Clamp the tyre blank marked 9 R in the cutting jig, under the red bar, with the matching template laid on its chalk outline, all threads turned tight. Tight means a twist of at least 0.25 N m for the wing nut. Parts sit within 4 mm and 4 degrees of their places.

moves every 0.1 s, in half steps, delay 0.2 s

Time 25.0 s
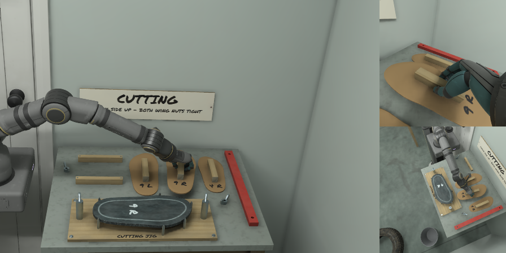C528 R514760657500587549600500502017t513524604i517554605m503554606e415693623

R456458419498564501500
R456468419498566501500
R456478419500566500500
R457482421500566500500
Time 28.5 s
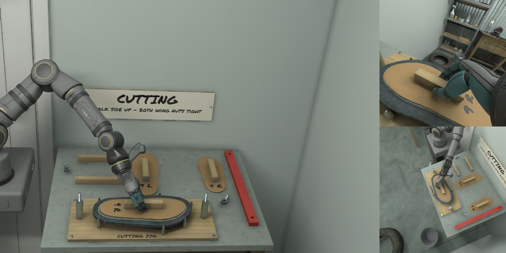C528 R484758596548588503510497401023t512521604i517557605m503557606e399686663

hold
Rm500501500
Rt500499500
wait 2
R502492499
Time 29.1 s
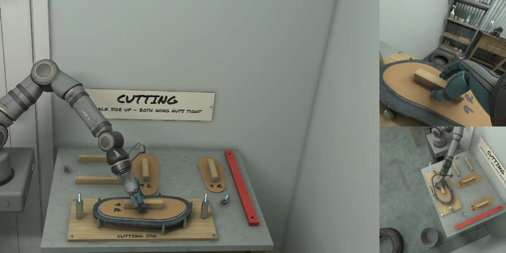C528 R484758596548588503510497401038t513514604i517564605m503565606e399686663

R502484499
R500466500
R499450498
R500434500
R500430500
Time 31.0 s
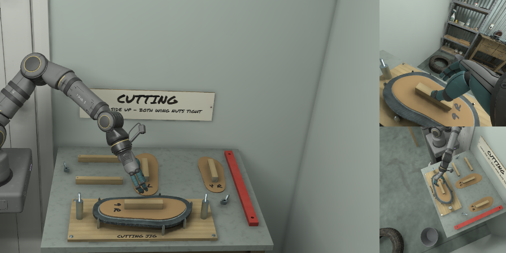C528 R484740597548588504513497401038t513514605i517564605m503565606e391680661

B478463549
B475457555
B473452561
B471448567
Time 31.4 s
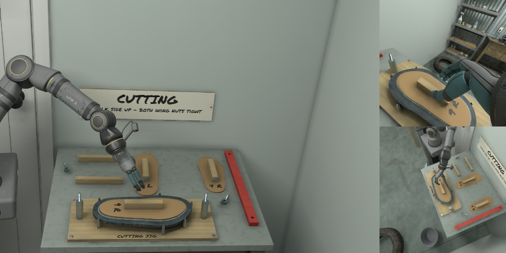C528 R480740600547588510525497403038t513514605i517564605m503565606e381680652

B469445572
B467441575
B466438579
B465436582
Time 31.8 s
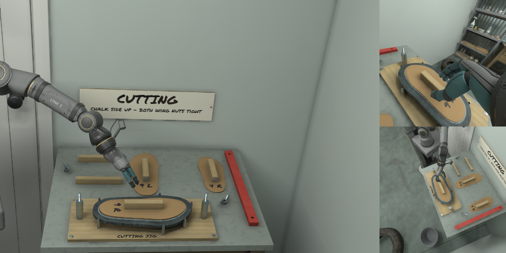C528 R474740604545588518542497409038t513514605i517564605m503565606e366680637

B464434584
B464433584
B464433585
B464434585
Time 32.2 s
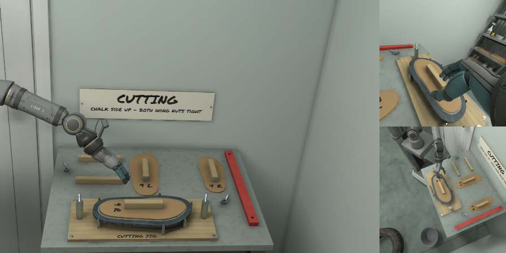C528 R465740607539588528562497422038t513514605i517564605m503565606e353680614

B464435584
B465436581
B466438579
B467441576
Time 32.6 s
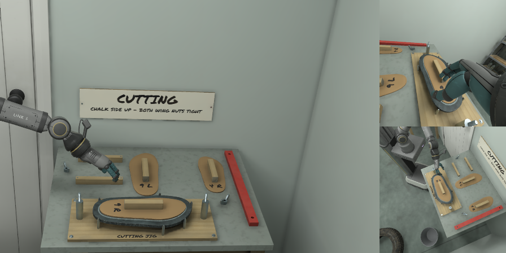C528 R456740608531588537579497439038t513514605i517564605m503565606e345680587

B469444572
B471448566
B473452561
B475457555
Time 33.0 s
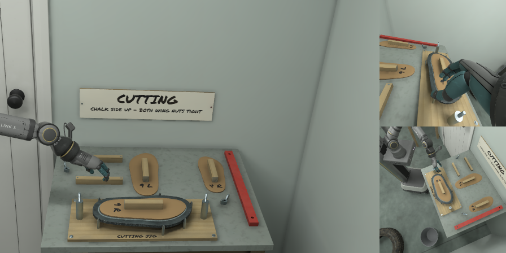C528 R447740606522588543591497458038t513514605i517564605m503565606e344680562

B478463549
B481468542
B484474535
B488479527
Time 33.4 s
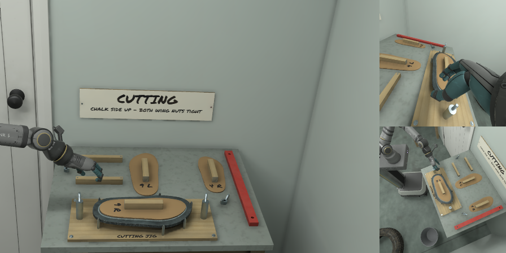C528 R443740604516588546596497472038t513514605i517564605m503565606e347680544

B491485519
B495492511
B498496505
B501493503
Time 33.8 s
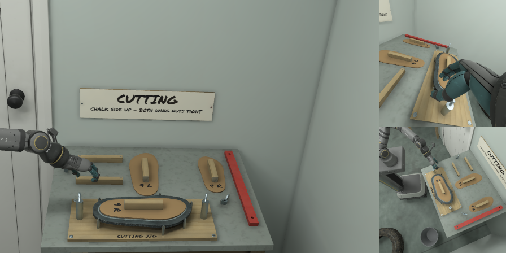C528 R439740603511588547598497482038t513514605i517564605m503565606e350680535

B504485505
B506475509
B509465513
B510456516
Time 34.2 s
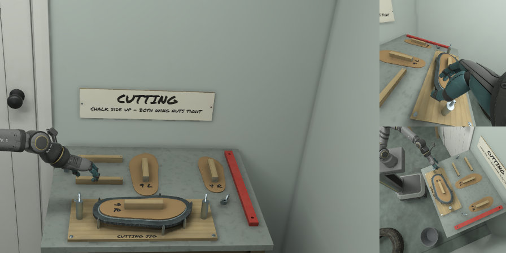C528 R440740604510588547599497483038t513514605i517564605m503565606e352680534

B512449518
B514443521
B516438523
B517434525
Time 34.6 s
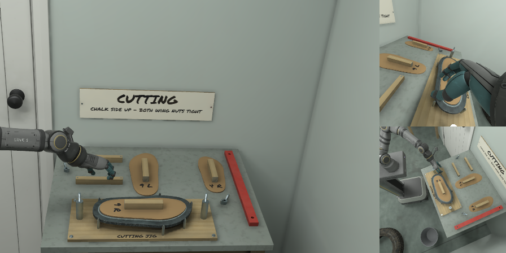C528 R452740608508588548599497488038t513514605i517564605m503565606e368680534

B517432525
B518430526
B518430526
B517431526
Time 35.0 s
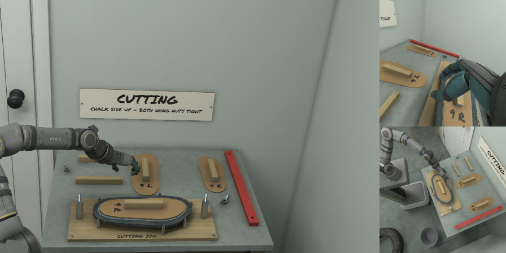C528 R468740615505588548600497494038t513514605i517564605m503565606e391680536

B516434524
B515438523
B514443521
B513450519
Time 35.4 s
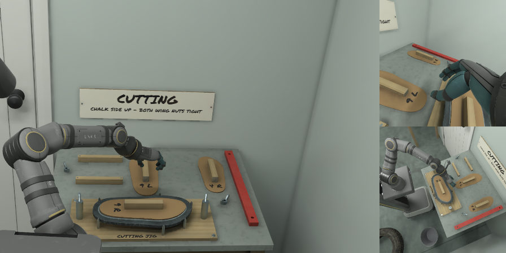C528 R487740624502588548600497501038t513514605i517564605m503565606e416680540

B511457516
B508466513
B506474510
B504484506
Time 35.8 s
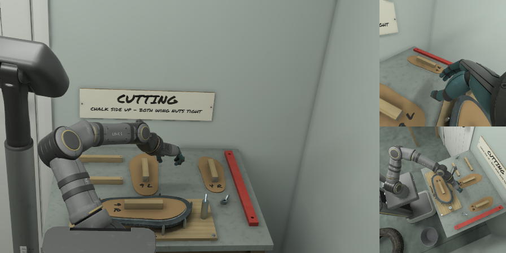C528 R503740634498588548600498508038t513514605i517564605m503565606e434680545

B502493502
hold
hold
hold
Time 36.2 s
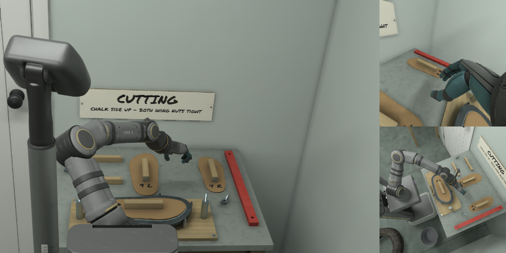C528 R508740637497588548600498510038t513514605i517564605m503565606e441680546

hold
R517498504t500497500i500503500m500502500
R533498509t500496500i500504500m500503500
R564504517
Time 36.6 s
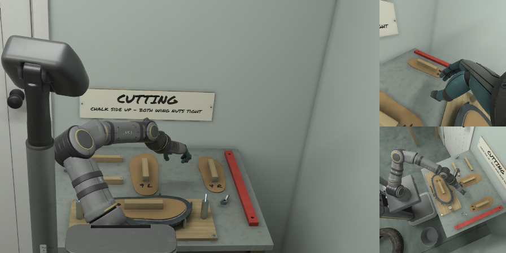C528 R508740637498588548600497510038t513514605i517564605m503565606e441680546

R590514524
R615526529500498503500
R625536531
R629544533
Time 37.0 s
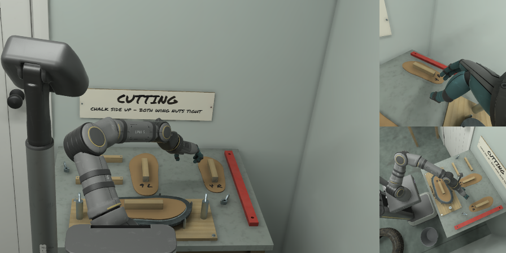C528 R520741640498588548600498509045t513511604i517568605m503568606e447680551

R629552533501498502500
R629558533
R625560531501498502500
R614560527
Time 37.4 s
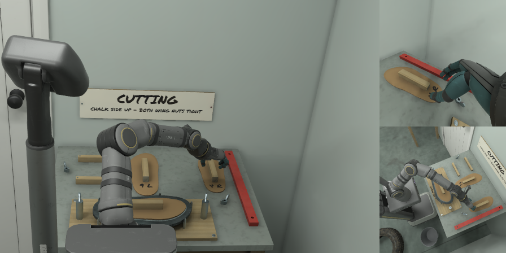C528 R543750646496588548599499511045t513511604i517568605m503568606e466684562

R599554524
R572542518
R547528513
R524514506
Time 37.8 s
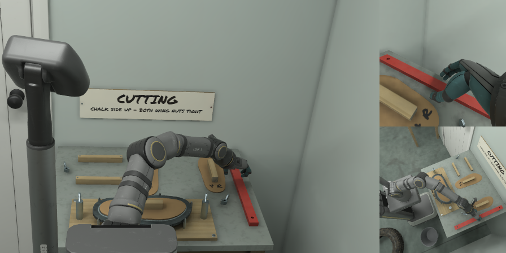C528 R563760651495588548599500511045t513511604i517568605m503568606e486696569

R510506502
hold
hold
hold
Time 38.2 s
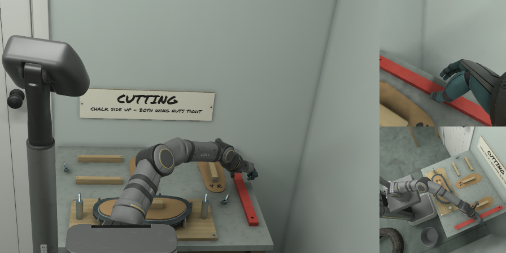C528 R567763652495588548599500511045t513511604i517568605m503568606e492702570

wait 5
R497500500
hold
hold
R500498500
hold
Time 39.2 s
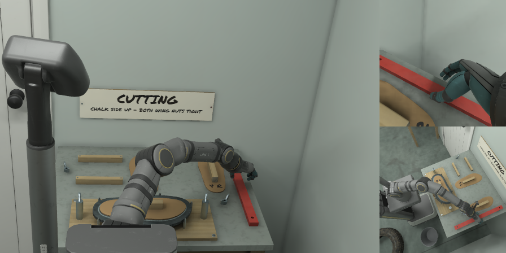C528 R567763652495588548599500511045t513511604i517568605m503568606e491702570

hold
R501504502
R501510502
R503520500500500503500
R502526499t500504500i500497500m500496499
R502530499t500506500i500495500m500494499
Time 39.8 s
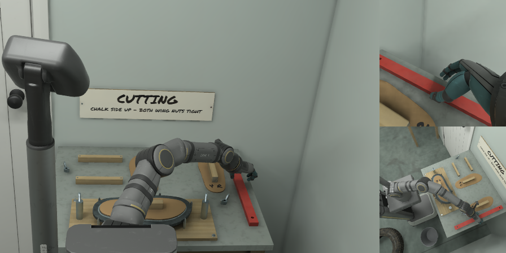C528 R567764652495588548599500511045t513511604i517568605m503568606e492703570

R500528500
R501522502t500505500i500495500m500495500
R500514500t500504500i500496500m500496500
R500506500t500504500i500495500m500496500
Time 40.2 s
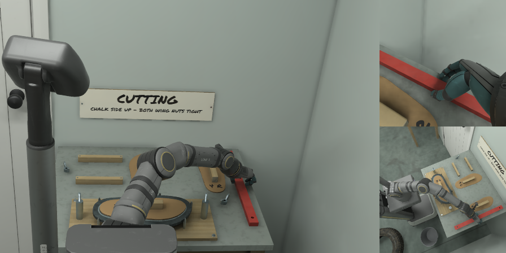C528 R567769652494587548599501511036t513515605i517564605m503563605e493705570

R500502500t500504500i500496500m500496500
Rt500504500i500496500m500498500
Rt500501500i501500500m501500500
Rt501511497i500494498m500497499
Rt502521494i500488497m500494498
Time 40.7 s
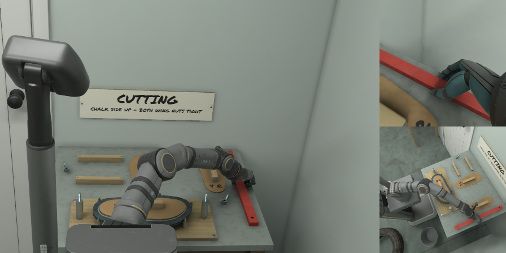C528 R568771652494587548599501511026t513520604i518558605m504559605e493706570

Rt502527490i499484495m500491497
Rt502522493i499486496m500492498
Rt502519494i500488496m500493498
Rt502516495i500489497m500494498
Rt502519494i500487497m500493498
Rt502517495i499489497m500494498
R497494500
R496484498500498500500
R488462492500494500500i500489497
R477438482500490500500
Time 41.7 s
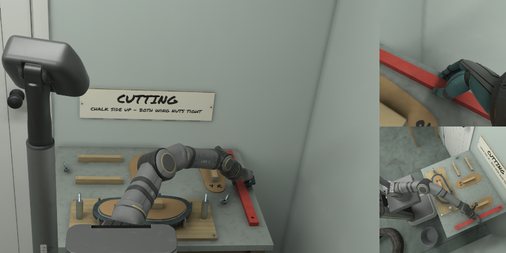C528 R568771652494588548599501511025t513521604i517558605m503559605e493706571

R457418468500480500500t501518495i500488497
R440412456500468500500t502521493i500486496m500493498
R423418445501456502500t502523492i500485496m501492498
R413430440500448503500t502524491i500484495
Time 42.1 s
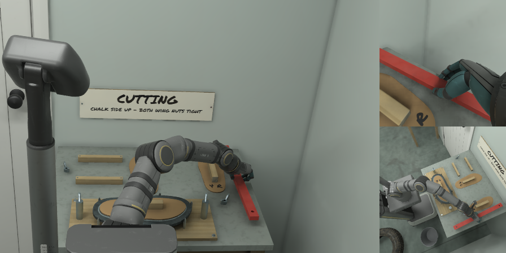C528 R564762650491588548598501517025t513521604i517558605m503559605e491695567

R406442438498442501500
R406450438500440500500m500491497
R407458439500438500500
R407464439500438500500
